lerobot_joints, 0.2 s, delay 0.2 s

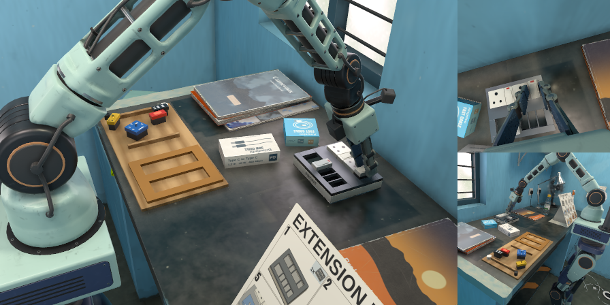R joints 3 46 11 93 -26 19 25, 684 49 70, 42 1 -91, 1 -100 -1, 28. Torso joints 436. Base. Camera 63 -614 705, 32 75 -58, 92 -40 0
{"j1.pos": 2.8, "j2.pos": 45.7, "j3.pos": 10.8, "j4.pos": 92.6, "j5.pos": -25.9, "j6.pos": 19.3, "j7.pos": 25.4, "grip.pos": 21, "t1.pos": 436.0, "forward.pos": 0.0, "left.pos": 0.0, "turn_left.pos": 0.0}

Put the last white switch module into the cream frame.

{"j1.pos": 2.9, "j2.pos": 45.3, "j3.pos": 11.0, "j4.pos": 92.6, "j5.pos": -25.8, "j6.pos": 19.6, "j7.pos": 25.3, "grip.pos": 21, "t1.pos": 436.0, "forward.pos": -0.1, "left.pos": 0.1, "turn_left.pos": 0.0}
